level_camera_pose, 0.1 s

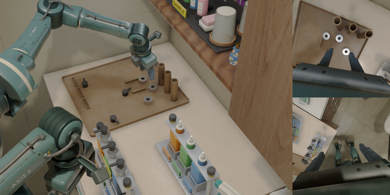R -161 710 472, 0 100 0, -39 0 -92, 110. L -13 925 1155, 12 97 22, 57 12 -81, 50. Base. Camera 1063, -1 67 74, 100 2 0
R460678368500600500461500408110 L497731539512597522557512419050 B500500500

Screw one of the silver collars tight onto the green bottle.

R460677368 L496735537507599514552509415050
